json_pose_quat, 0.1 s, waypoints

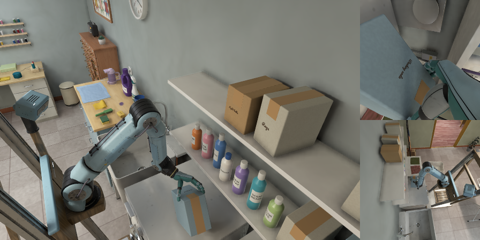R 652 -233 256, -15 -81 -56, 99 -16 -5, 96, tips 16 -18 120, 22 111 120, 5 110 124, -11 110 120, -28 105 101. Camera 231 -831 1247, 42 70 -57, 86 -51 0
{"arm": {"position": [0.652, -0.233, 0.256], "rotation": [0.287, 0.665, 0.583, -0.368], "gripper": 0.096, "thumb": [0.016, -0.018, 0.120], "index": [0.022, 0.111, 0.120], "middle": [0.005, 0.110, 0.124], "ring": [-0.011, 0.110, 0.120], "little": [-0.028, 0.105, 0.101]}}

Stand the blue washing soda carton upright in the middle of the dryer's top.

{"arm": {"position": [0.652, -0.231, 0.254], "thumb": [0.008, 0.000, 0.123], "index": [0.021, 0.101, 0.123], "middle": [0.004, 0.096, 0.126], "ring": [-0.011, 0.101, 0.123], "little": [-0.028, 0.105, 0.102]}}
